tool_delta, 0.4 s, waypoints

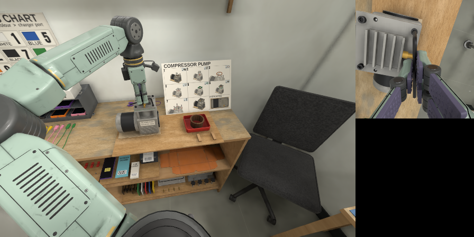R -150 323 473, 0 100 1, 36 1 -93, 4. Base. Head -11 42. Camera 553, 0 67 74, 100 0 0

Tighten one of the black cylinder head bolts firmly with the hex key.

R500500500499500498496
